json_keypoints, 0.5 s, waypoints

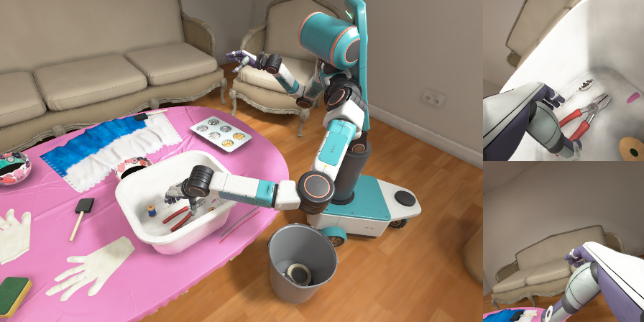R 620 -315 741, 88 30 -37, 43 -83 36, 93, tips 15 -10 122, 21 103 119, 4 105 123, -13 105 119, -28 102 98. L 667 441 506, 6 8 -99, -81 59 0, 75, tips 15 -2 122, 21 -93 122, 4 -92 123, -13 -93 119, -28 -93 103. Camera 416 1009 1237, 7 -75 -65, -99 -12 3
{"right": {"points": [514.1, -350.2, 784.6, 595.7, -267.9, 720.1, 644.1, -361.5, 761.0], "thumb": [14.9, -9.7, 122.0], "index": [21.3, 103.4, 119.1], "middle": [3.9, 105.1, 122.9], "ring": [-12.5, 105.4, 119.5], "little": [-28.4, 101.5, 98.4]}, "left": {"points": [660.3, 430.5, 625.4, 628.3, 468.5, 506.2, 705.7, 412.6, 505.8], "thumb": [15.0, -2.0, 121.7], "index": [21.3, -92.6, 122.1], "middle": [3.5, -92.4, 123.2], "ring": [-12.9, -93.1, 119.3], "little": [-27.8, -92.7, 102.9]}}

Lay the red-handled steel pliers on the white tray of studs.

{"right": {"points": [514.5, -350.1, 785.1, 596.0, -267.7, 720.5, 644.5, -361.3, 761.4]}, "left": {"points": [661.3, 427.0, 589.0, 626.3, 463.1, 470.2, 703.4, 408.4, 468.5], "thumb": [14.9, -2.2, 122.5], "index": [21.2, -92.5, 122.2], "middle": [3.5, -92.6, 123.2], "ring": [-12.9, -93.0, 119.3], "little": [-27.8, -92.8, 102.6]}}
